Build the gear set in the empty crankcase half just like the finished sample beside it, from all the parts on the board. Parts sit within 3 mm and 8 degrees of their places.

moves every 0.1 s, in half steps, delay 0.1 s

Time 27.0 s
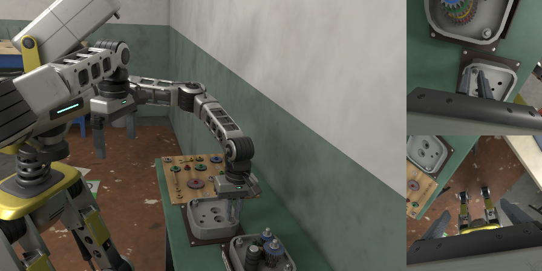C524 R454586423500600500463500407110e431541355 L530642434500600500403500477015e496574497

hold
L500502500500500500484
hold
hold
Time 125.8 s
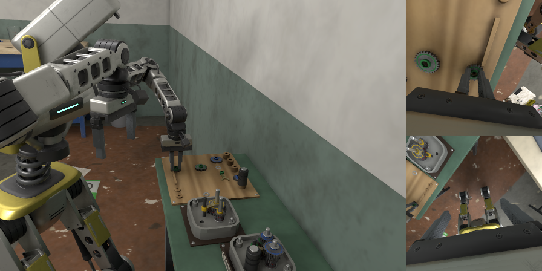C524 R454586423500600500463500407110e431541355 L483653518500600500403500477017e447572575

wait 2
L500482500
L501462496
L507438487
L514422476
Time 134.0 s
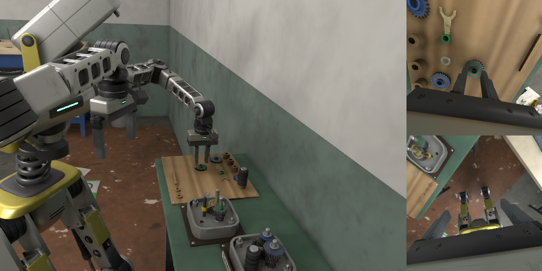C524 R454586423500600500463500407110e432541355 L507648523500600500403500477028e457572571

L502522500
L500516500
L500508500
hold
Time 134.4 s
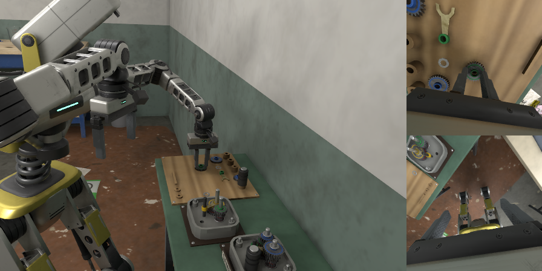C524 R454586423500600500463500407110e432541355 L507652524500600500403500477028e458573570

hold
L500500500500500500472
hold
hold
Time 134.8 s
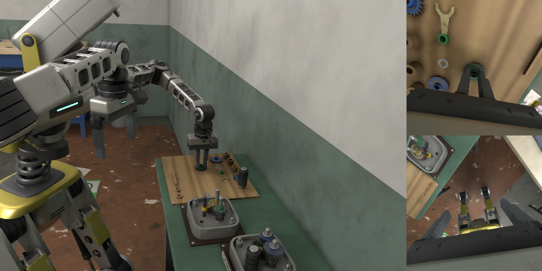C524 R454586423500600500463500407110e432541355 L507652524500600500403500477017e458573570

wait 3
L500480498
L499456494
L503430476
L507414452
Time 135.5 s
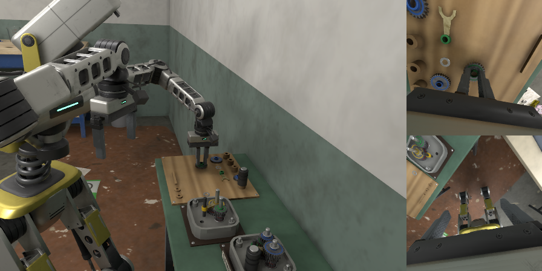C524 R454586423500600500463500407110e432541355 L507648523500600500403500477018e457573571

L514416421
Re498500500 L517430393e575488450
L520450377e591482429
L522462372
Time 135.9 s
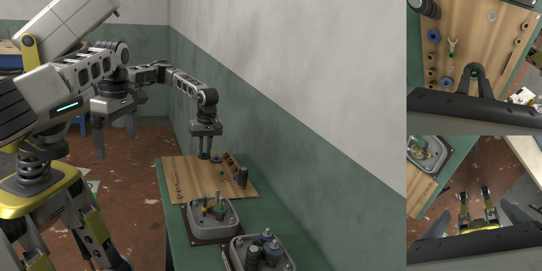C524 R454586423500600500463500407110e432541355 L510632507500600500403500477018e466571565

L521476367
L521486365
L520494371
L519498383
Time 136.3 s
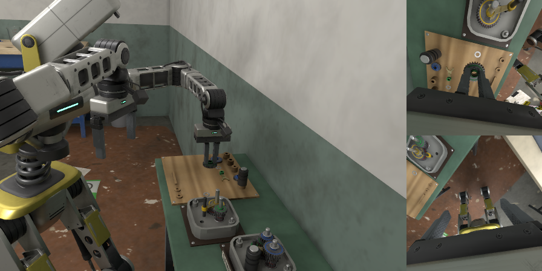C524 R454586423500600500463500407110e431541355 L514626480500600500403500477018e485568545

L515502411e535496418
L510506439e521498443
L505504470e508496475
hold
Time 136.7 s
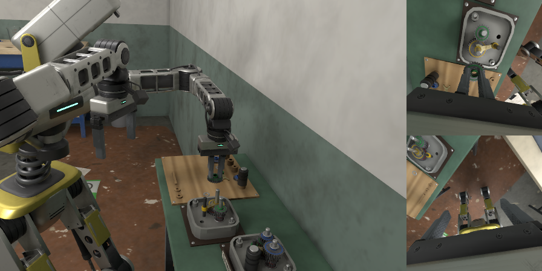C524 R454586422500600500463500407110e432541355 L517626460500600500403500477018e493568528

L500500500
hold
L500500498
L505502487
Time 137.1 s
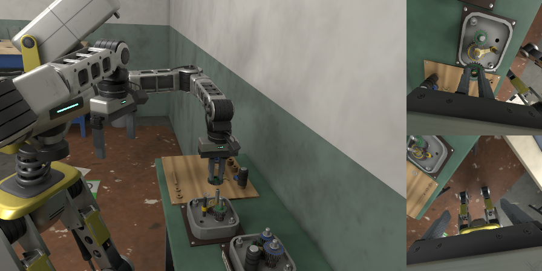C524 R454586423500600500463500407110e431541355 L518626458500600500403500477018e493567527

L508504473
L507506469
L506506473
L504506482
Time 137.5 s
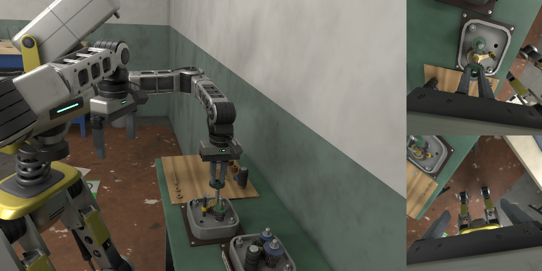C524 R454586423500600500463500407110e431541355 L519627455500600500403500477018e495568522

L502506492
L500510498
L500512500
L500508500
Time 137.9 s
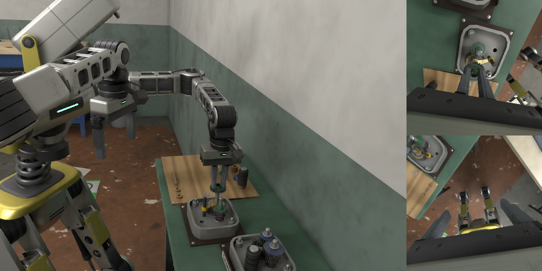C524 R454586423500600500463500407110e431541355 L519629452500600500403500477018e495569520

hold
L500500500
hold
L500502500
L500510500
L500522500
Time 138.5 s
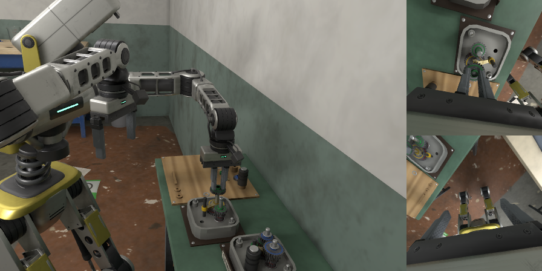C524 R454586423500600500463500407110e431541355 L519630451500600500403500477018e495569520

L498534500
L499540498
L500536498
L500526500
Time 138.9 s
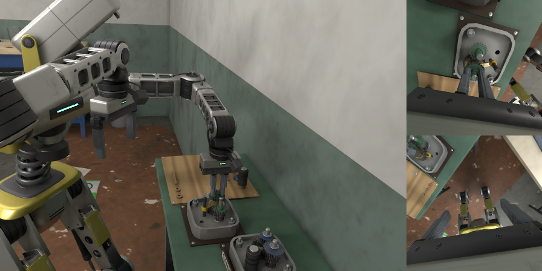C524 R454586423500600500463500407110e431541355 L519637451500600500403500477018e495572519

L500512500
hold
hold
L500500500500500500510
